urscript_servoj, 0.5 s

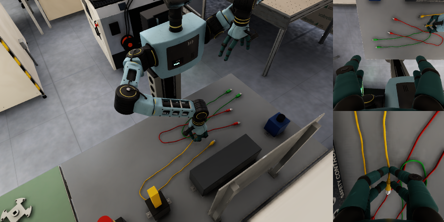R joints 102 40 -115 109 -87 71 58, 440 -143 46, 0 -1 -100, -99 -14 0, 0, tips 18 -6 132, 19 8 132, -19 11 130, -19 -12 130. L joints 152 44 -107 113 -40 99 -24, 319 144 366, 0 0 -100, 0 -100 0, 112, tips 19 66 131, 19 -66 131, -19 -66 131, -19 66 131. Torso joints 691. Base. Camera 846 -512 966, -54 28 -79, 53 84 -6
servoj([1.7814, 0.7040, -2.0071, 1.8993, -1.5167, 1.2404, 1.0155]) # right
rq_move(255) # right
set_thumb([0.018, -0.006, 0.132]) # right
set_index([0.019, 0.008, 0.132]) # right
set_middle([-0.019, 0.011, 0.130]) # right
set_ring([-0.019, -0.012, 0.130]) # right
servoj([2.6461, 0.7687, -1.8673, 1.9702, -0.6972, 1.7355, -0.4113]) # left
rq_move(0) # left
set_thumb([0.019, 0.066, 0.131]) # left
set_index([0.019, -0.066, 0.131]) # left
set_middle([-0.019, -0.066, 0.131]) # left
set_ring([-0.019, 0.066, 0.131]) # left
set_torso([0.691])
set_base([0.000, 0.000, 0.0000])

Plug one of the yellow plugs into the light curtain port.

servoj([1.8654, 1.0630, -2.0440, 1.9346, -1.5158, 1.3259, 1.3095]) # right
set_thumb([0.019, 0.017, 0.118]) # right
set_index([0.019, -0.024, 0.110]) # right
set_middle([-0.019, -0.017, 0.113]) # right
set_ring([-0.019, 0.016, 0.114]) # right
set_base([0.000, 0.000, 0.0002])
